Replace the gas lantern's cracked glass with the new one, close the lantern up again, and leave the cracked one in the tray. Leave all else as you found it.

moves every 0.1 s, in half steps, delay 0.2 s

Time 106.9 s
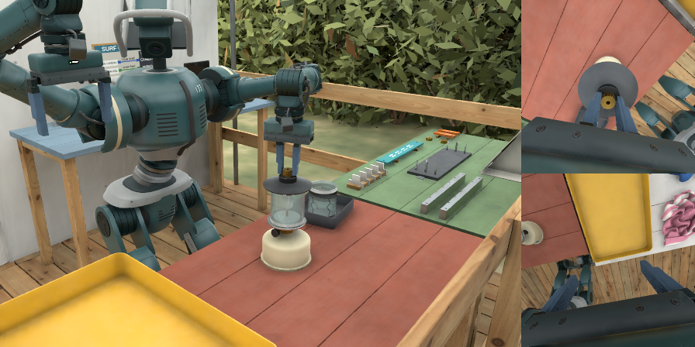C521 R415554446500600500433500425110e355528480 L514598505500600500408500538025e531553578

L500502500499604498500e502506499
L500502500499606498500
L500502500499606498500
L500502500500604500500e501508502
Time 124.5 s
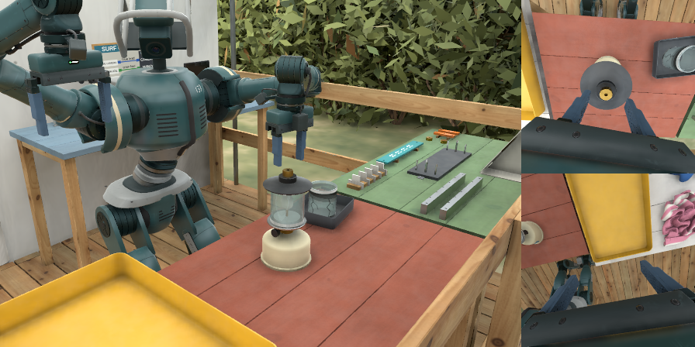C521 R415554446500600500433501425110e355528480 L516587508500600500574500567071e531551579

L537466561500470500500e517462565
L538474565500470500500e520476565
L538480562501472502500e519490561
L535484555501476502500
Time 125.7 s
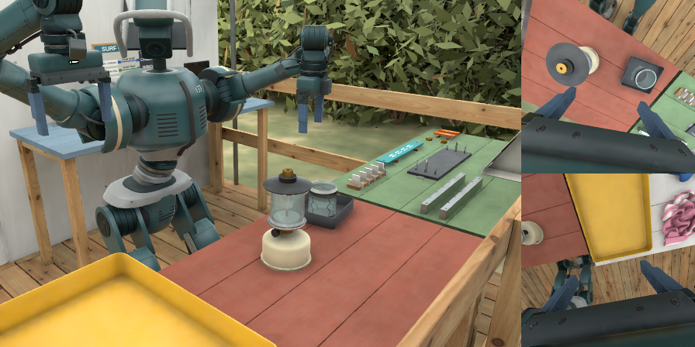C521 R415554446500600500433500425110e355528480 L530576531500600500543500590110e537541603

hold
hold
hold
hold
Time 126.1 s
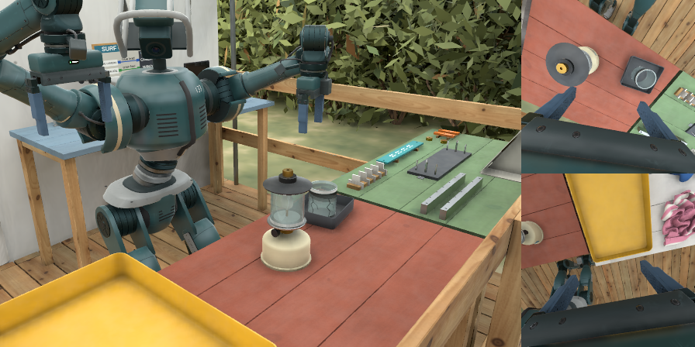C521 R415554446500600500433500425110e355528480 L530576531500600500543500590110e537542603

hold
hold
hold
hold
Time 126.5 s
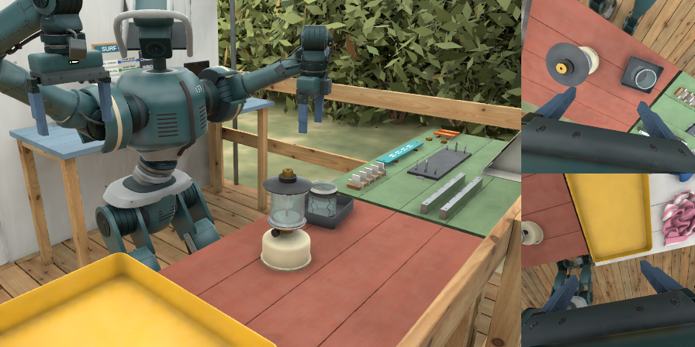C521 R415554446500600500433500425110e355528480 L530576531500600500543500590110e537542603

done
